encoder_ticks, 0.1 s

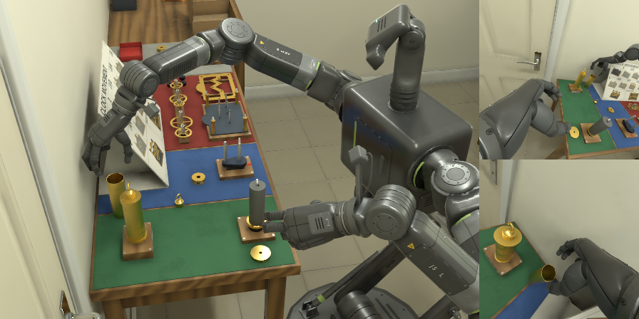R joints -57 147 62 64 104 -55 20, 674 -240 169, -1 0 -100, 99 16 -1, 62, tips 15 9 125, 23 88 126, 6 86 125, -10 40 66, -22 39 59. L joints 75 71 -35 123 100 -64 68, 417 176 261, -4 -77 -64, -100 5 0, 56, tips 15 -11 124, 23 -82 126, 6 -83 125, -10 -40 66, -21 -39 60. Torso joints 239. Base. Camera 795 825 969, -31 -73 -61, -92 40 0
1399,3718,2756,2781,3231,1424,2278,62,15,9,125,23,88,126,6,86,125,-10,40,66,-22,39,59,2899,2856,1647,3448,3189,1322,2823,56,15,-11,124,23,-82,126,6,-83,125,-10,-40,66,-21,-39,60,239,0,0,2048

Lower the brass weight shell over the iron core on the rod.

1376,3713,2754,2797,3207,1451,2296,56,15,15,125,23,83,126,6,82,125,-10,40,65,-21,39,58,2897,2857,1647,3449,3190,1323,2822,57,15,-11,124,23,-82,126,6,-82,125,-10,-40,66,-21,-39,60,239,0,0,2048
